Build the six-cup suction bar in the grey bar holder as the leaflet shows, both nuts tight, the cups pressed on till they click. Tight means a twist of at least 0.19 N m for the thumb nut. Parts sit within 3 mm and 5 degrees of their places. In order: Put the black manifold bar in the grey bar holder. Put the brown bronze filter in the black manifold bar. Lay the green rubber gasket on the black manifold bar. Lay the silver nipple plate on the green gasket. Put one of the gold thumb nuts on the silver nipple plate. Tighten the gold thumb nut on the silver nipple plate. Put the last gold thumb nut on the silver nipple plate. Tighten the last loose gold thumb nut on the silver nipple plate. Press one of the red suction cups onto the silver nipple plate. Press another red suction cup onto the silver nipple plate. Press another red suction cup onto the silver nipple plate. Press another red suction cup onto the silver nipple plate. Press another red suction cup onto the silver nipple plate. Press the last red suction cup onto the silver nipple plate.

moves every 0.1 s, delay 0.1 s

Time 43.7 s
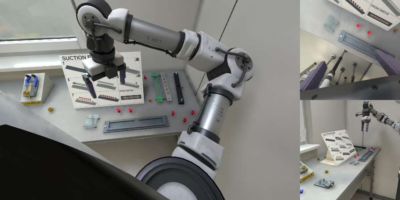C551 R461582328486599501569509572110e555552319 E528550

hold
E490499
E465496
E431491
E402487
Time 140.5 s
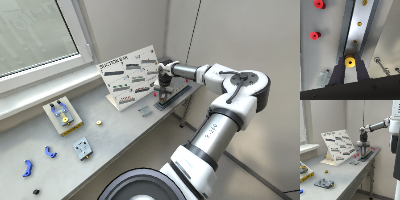C546 R518638383500600501586501449022e559551306 E491546

R499501497499553500500
R499501497499553500500e498498501
R498501498499553500500e500502501
R498501498499553500500
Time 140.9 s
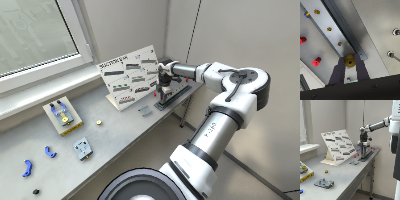C546 R518638383500600500525500403022e559552306 E491546

R498501498500553500515
R498501499500553500509
R498501499500549501500
R500500500500532500500
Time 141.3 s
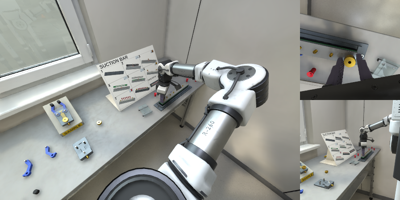C546 R518639382500600500451500413037e557548307 E491546

R501499500500510500500
R500500500500481500500
R500501500500457500500e509514498
R500500500500445500500
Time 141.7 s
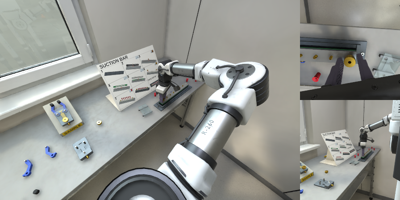C546 R518639383500600500469500405031e558550307 E491546

R500500500500443500500
R500500500500443500500
R499501500500443500500
R500500500500443500500
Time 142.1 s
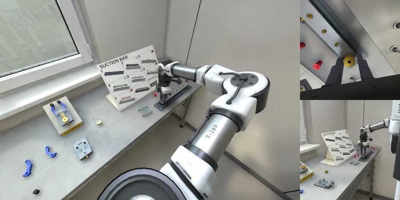C546 R518638383500600500550500413031e561555306 E491546

R500500499500443500500
R500500500500443500500
R500500500499443500500
R500500501500444500500
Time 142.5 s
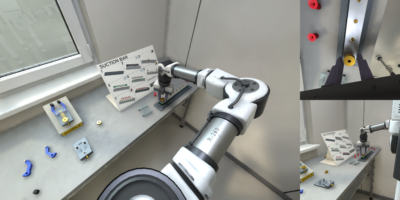C546 R518638382500600500598500479031e562559306 E491546

R500500500500444501500
R500501500500443501500
R500500500500443500500
R499500500500443500500
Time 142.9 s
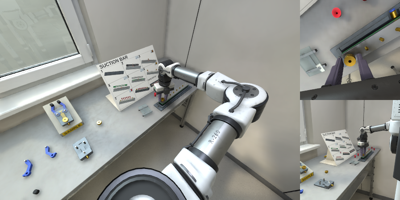C546 R518639382500600500581500558031e564563306 E491546

R499500500500443500500
R500500500500443500500
R500500500500444500500
R500500500500444500500
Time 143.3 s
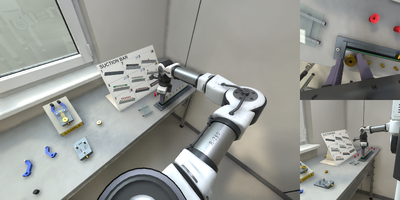C546 R518638383500600500512500599031e565566306 E491546

R500500500500443500500
R500500500500443500500
R500500500500443500500
R500500500500443500500
